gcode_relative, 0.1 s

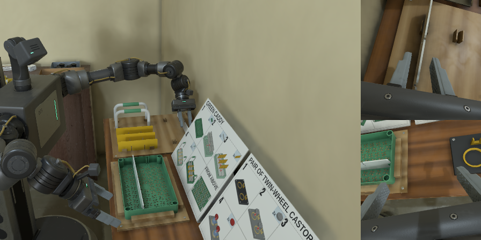R 502 -495 951, 66 28 -70, 39 -92 0, 110. L 689 243 857, 18 -63 -75, -96 -27 0, 31. Base. Camera 713 -1259 1606, -3 90 -44, 100 5 3

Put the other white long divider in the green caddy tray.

T2 G91 G1 X0.2 Y-0.5 Z-1.6
